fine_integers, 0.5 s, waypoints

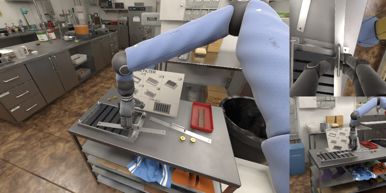R 628 -8 100, -2 0 -100, -94 35 2, 0, tips 0 -5 174, 15 4 176, -15 4 176. Head -9 35. Camera 144 -17 634, 80 -12 -58, -15 -99 0
62780,-820,9969,17820,-25667,-149,0,0,-528,17393,1517,418,17612,-1517,393,17626,-1539,6174

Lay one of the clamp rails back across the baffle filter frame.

68682,11097,10072,16500,-26668,-79,53,0,1091,16529,1517,-930,16943,-1517,-955,16952,-1531,6174
